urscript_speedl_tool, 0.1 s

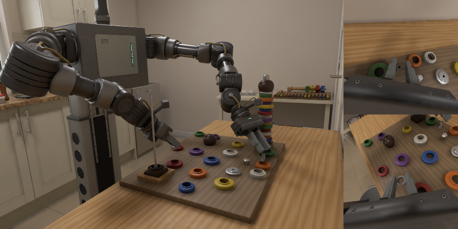R -7 300 855, 60 69 40, 56 0 -83, 24. L 296 314 805, 41 69 -60, -83 0 -56, 23. Camera 379, -1 22 97, 100 5 0

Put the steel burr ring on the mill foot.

speedl(in_tool([0.152, 0.007, -0.152, 0.00, 0.00, 0.00]), a=5) # right
rq_move(255) # right
speedl(in_tool([0.000, 0.000, 0.000, 0.00, 0.00, 0.00]), a=5) # left
rq_move(202) # left
